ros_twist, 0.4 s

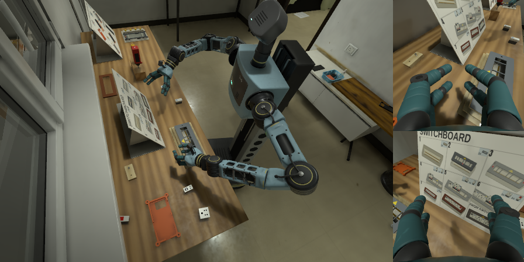R 521 -139 199, 59 60 -53, 71 -70 0, 112, tips 19 -66 131, 19 66 131, -19 66 131, -19 -66 131. L 417 242 128, 58 -63 -52, -73 -69 1, 23, tips 19 19 131, 19 -20 131, -19 -19 131, -19 19 131. Base. Camera 462 680 933, -15 -56 -81, -99 13 9

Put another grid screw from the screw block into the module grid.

right_twist: {linear: {x: 0.000, y: 0.000, z: 0.000}, angular: {x: 0.00, y: 0.00, z: 0.00}}
right_gripper: {position: 0.112}
right_thumb: {thumb_x: 0.000, thumb_y: 0.000, thumb_z: 0.000}
right_index: {index_x: 0.000, index_y: 0.000, index_z: 0.000}
right_middle: {middle_x: 0.000, middle_y: 0.000, middle_z: 0.000}
right_ring: {ring_x: 0.000, ring_y: 0.000, ring_z: 0.000}
left_twist: {linear: {x: 0.227, y: 0.022, z: -0.013}, angular: {x: 0.00, y: 0.01, z: 0.23}}
left_gripper: {position: 0.022}
left_thumb: {thumb_x: 0.000, thumb_y: 0.000, thumb_z: 0.000}
left_index: {index_x: 0.000, index_y: 0.000, index_z: 0.000}
left_middle: {middle_x: 0.000, middle_y: 0.000, middle_z: 0.000}
left_ring: {ring_x: 0.000, ring_y: 0.000, ring_z: 0.000}
cmd_vel: {linear: {x: 0.000, y: 0.000}, angular: {z: 0.000}}
